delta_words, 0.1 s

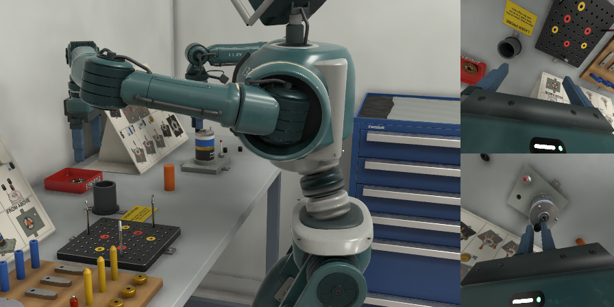R -96 437 1802, 0 100 0, 53 0 -85, 16. L -318 383 1343, 0 100 0, -10 0 -99, 110. Base. Camera 570, 0 28 96, 100 -1 0

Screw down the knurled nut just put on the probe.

R right 0 tipaway 0 open 8 L right 0 B500500500
